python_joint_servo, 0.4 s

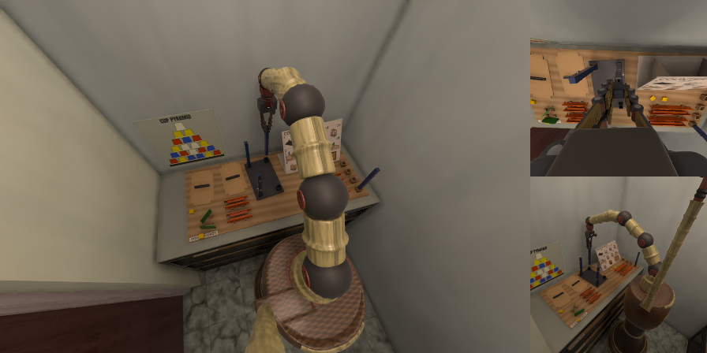R joints 3 42 13 60 1 65 -8, 787 -39 347, -1 1 -100, 8 -100 -1, 19. Torso joints 396. Base. Camera 50 174 1053, 51 -14 -85, -26 -96 0
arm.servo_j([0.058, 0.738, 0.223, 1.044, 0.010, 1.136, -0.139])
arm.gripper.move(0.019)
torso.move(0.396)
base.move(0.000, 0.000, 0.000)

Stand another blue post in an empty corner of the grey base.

arm.servo_j([0.054, 0.778, 0.245, 1.036, 0.011, 1.077, -0.136])
arm.gripper.move(0.000)
